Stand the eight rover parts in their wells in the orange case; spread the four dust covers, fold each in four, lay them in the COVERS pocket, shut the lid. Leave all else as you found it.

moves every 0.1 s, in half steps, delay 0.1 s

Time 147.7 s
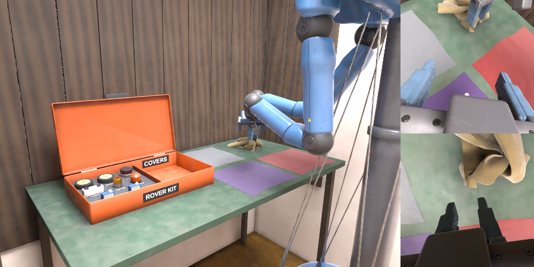C514 R571605638496600506578500563032e636554586 L558579586515563576598498482094e594564480

L503494486516506499500
L503496489513506499500
L502498492509504499500
L501498494
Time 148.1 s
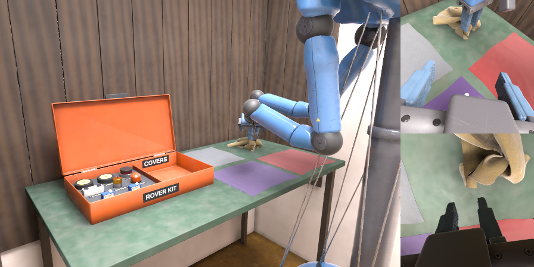C514 R571605638496600506578500563032e636554585 L559578583519554582597500478094e599563476

hold
L500500500500500500500
hold
R500502500
R498510504
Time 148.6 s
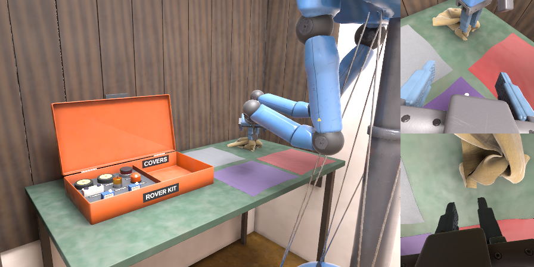C514 R571605638496600506578500563032e636554586 L559578583519553583597500477094e600563475

R495522508
R494532509
R492540510
R494544509
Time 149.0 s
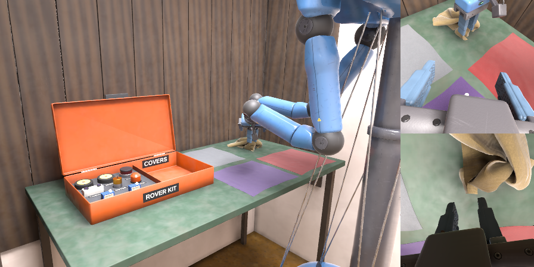C514 R570611640496600506578500563032e635554586 L559578582519553583597500477094e600563475

R497544507
R498540504
R498534501
R502526499
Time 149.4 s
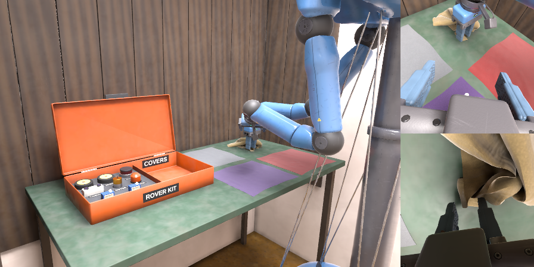C514 R569621641496600505578500563032e633552588 L559578583519553583597500477094e600563475

R502518499
hold
hold
hold
hold
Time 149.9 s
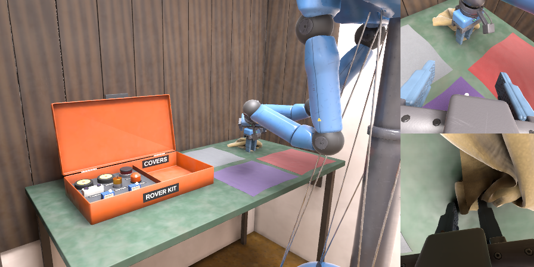C514 R569624641496600506578500563032e633552588 L559578582519553583597500477094e600563475

R500502500498500501497
hold
hold
hold
R500500500500500500497
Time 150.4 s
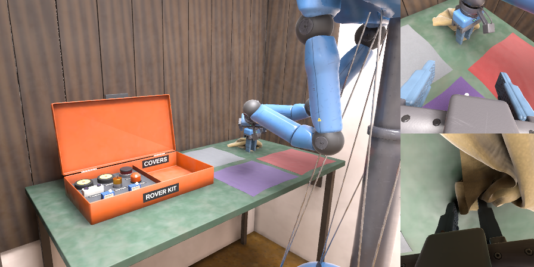C514 R569624641495600505578500563030e633552588 L559578582519553583597500477094e600563475

hold
R499502498500500500497
hold
R500500500500500500497
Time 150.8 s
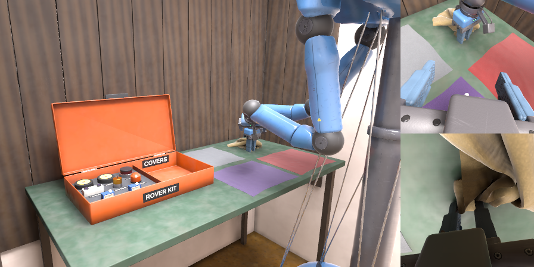C514 R569624641496600505578500562024e633552588 L559578583519553583597500477094e600563475

hold
R500500500500500500497
hold
R500500500500500500497
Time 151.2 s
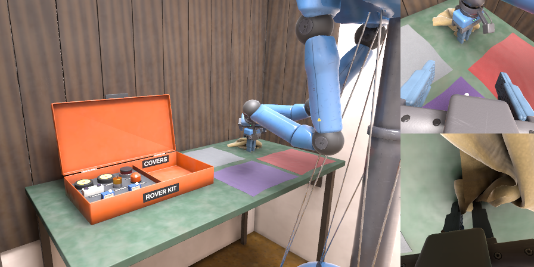C514 R569624641496600506578500562018e633552588 L559578582519553583597500477094e600563475

hold
R500500500500500500497
hold
R500500500500500500497
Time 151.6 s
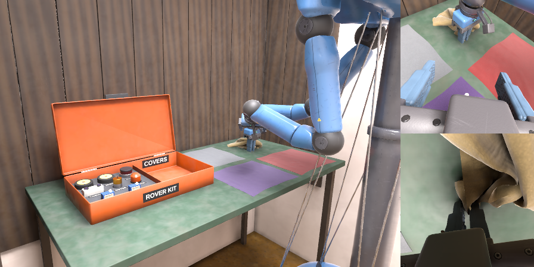C514 R569624641496600506578500562012e633552588 L559578582519553583597500477094e600563475

hold
R500500500500500500497
hold
hold
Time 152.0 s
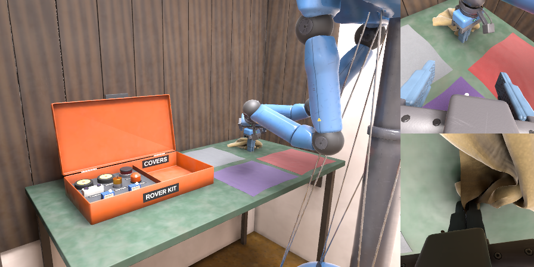C514 R569624641496600506578500562006e633552588 L559578582519553583597500477094e600563475

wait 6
R500498500
R501486502501500502500
R501470506502500503490
R502454511502500503500
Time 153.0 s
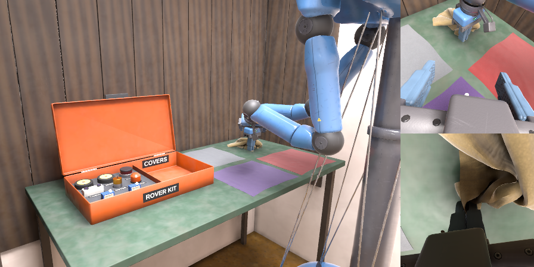C514 R569621641495600506578500563006e633552588 L559578583519553583597500477094e600563475

R501440513504500502500
R501434513504500502500
R501434513504500502500
R502434515505500504500
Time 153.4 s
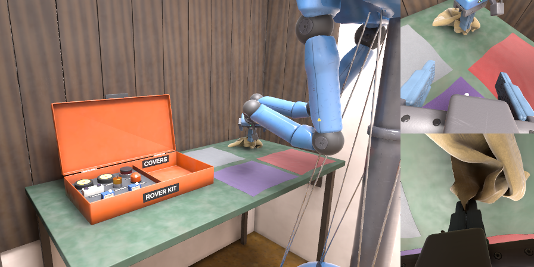C514 R569608644493599509578500563006e635553588 L559578582519553583597500477094e600563475

R505434516506498506500
R507432515510498508500
R507432515511496510500
R507434515512496512500
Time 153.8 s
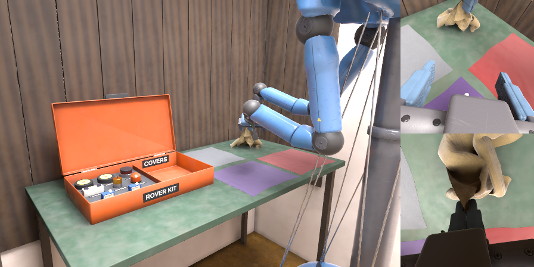C514 R570593648487598515577501564006e636554588 L559578583520553583597500477094e600563475

R507434515513496510500
R507432515513496510500
R507432515515496512500
R507432515515496512500
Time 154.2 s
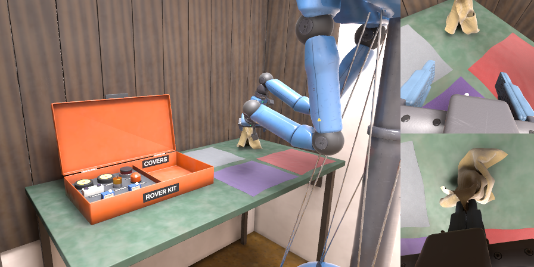C514 R572578651478594524575501566006e638555587 L559578583520553583597500477094e600563475

R507432512512496512500
R506432510512496512500
R506432510515496512500
R505430509515496512500
